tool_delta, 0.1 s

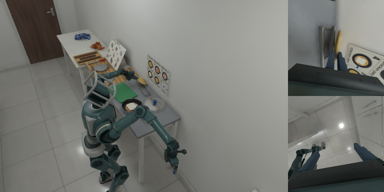R 187 1256 780, 0 100 0, 39 0 -92, 110. L -71 1354 1950, 81 56 17, 55 -83 11, 10. Base. Camera 1439, 0 64 77, 100 -1 0

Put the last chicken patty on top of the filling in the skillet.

R500500500 L500520478499500500497
